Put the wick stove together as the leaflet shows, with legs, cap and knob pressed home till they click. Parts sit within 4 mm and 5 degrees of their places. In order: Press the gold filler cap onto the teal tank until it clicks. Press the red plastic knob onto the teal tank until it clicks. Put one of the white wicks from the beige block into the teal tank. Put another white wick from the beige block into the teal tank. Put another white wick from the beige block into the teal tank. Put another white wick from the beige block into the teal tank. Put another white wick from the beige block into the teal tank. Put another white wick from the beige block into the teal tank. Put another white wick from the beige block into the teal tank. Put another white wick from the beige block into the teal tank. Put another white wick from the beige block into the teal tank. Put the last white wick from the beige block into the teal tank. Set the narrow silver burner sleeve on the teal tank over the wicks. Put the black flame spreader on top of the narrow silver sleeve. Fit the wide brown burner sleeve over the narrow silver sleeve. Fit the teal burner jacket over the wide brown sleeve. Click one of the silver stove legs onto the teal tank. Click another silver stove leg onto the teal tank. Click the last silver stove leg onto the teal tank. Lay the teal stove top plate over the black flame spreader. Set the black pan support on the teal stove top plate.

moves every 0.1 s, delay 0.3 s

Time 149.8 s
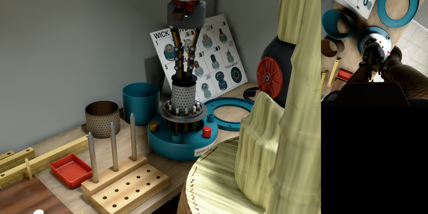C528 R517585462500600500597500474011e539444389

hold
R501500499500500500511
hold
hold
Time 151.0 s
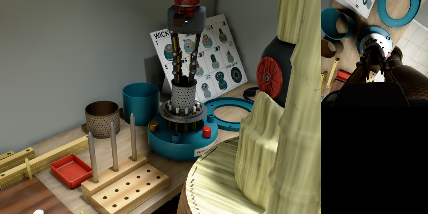C528 R517587462500600500597500474022e539445391

R475495518500497500540
R464505524500495500540
R458513524500494500540
R456518521500495500540
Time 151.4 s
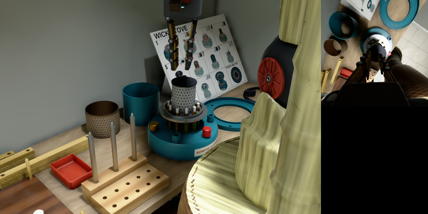C528 R513579465500600500597500476022e539443388

R455521516501495501540
R455523513501494501540
R455524510501494501540
R454525507501495501540
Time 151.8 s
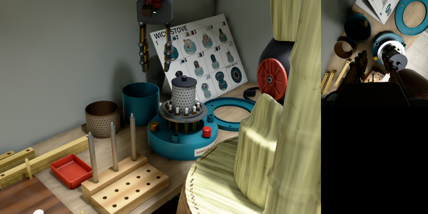C528 R495586476501600499599499484051e529449400

R454526504501495501540
R455527501501494501540
R457528497501495501532
R462527495501496502500
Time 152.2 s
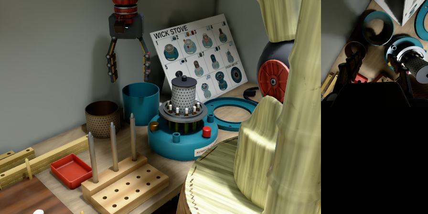C528 R475597480501600499600499492087e517459410

R473522495501497502500
R484516496500498501500
R494508497500499501500
R499502499
